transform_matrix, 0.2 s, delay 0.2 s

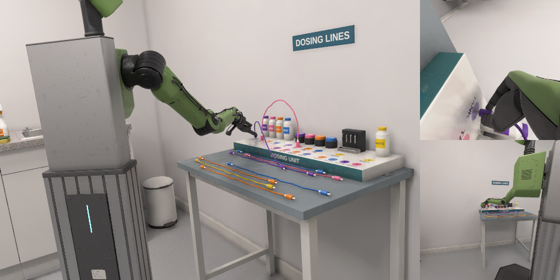R 717 -473 874, 32 -74 -59, 92 38 1, 2, tips 17 34 124, 16 58 125, 7 45 63, -10 43 56. Base. Camera -1098 -558 1220, 97 17 -19, 15 -98 -9
matrix: -0.219 0.923 0.316 0.717 0.546 0.384 -0.744 -0.473 -0.809 0.010 -0.588 0.874; gripper: 0.002; thumb: 0.017 0.034 0.124; index: 0.016 0.058 0.125; middle: 0.007 0.045 0.063; ring: -0.010 0.043 0.056
base: 0.000 0.000 0.000

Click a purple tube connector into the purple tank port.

matrix: -0.220 0.925 0.309 0.717 0.548 0.379 -0.746 -0.474 -0.807 0.005 -0.590 0.879; gripper: 0.000; thumb: 0.018 0.043 0.121; index: 0.017 0.049 0.122; middle: 0.007 0.045 0.062
